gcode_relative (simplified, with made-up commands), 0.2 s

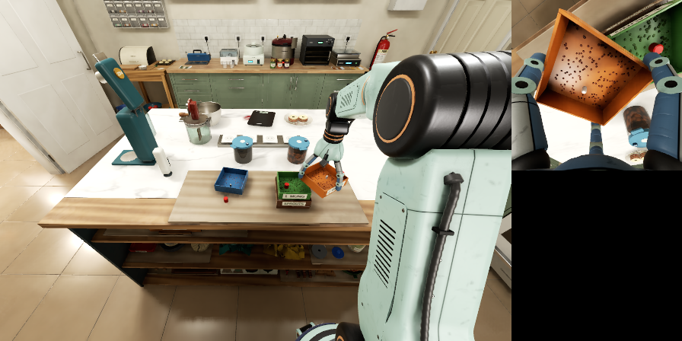R 418 -237 160, -1 0 -100, 99 16 -1, 136, tips 0 -77 148, 66 36 148, -67 36 148. Base. Camera 49 178 629, 68 -29 -67, -39 -92 0

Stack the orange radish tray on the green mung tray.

G91 G1 X15.2 Y17.8 Z-0.5 A-0.2 B0.1 C-8.6 S121.3
